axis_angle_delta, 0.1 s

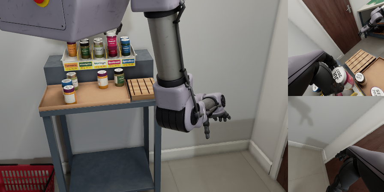R 513 -245 741, 18 -21 -96, 98 -6 20, 96, tips 15 -12 123, 26 105 124, 5 106 125, -16 106 122, -40 102 103. L 620 351 1062, -1 -1 -100, -56 83 0, 42, tips 15 -18 124, 23 -75 126, 5 -75 125, -12 -43 56, -28 -40 51. Base. Camera -425 -476 1365, 76 46 -45, 51 -86 -2

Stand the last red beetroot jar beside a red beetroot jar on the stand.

right position: 0.0 0.0 0.0; rotation: 0.79 0.59 0.17 0.1
left position: 2.2 1.5 -2.2; rotation: 0.43 -0.31 0.85 2.1; gripper: 2.8; thumb: 0.2 -1.5 -0.2; index: -0.1 0.8 -0.1; middle: 0.0 0.6 -0.1; ring: 0.0 0.0 0.0; little: 0.0 0.1 0.1
base: 0.0 0.0 0.0
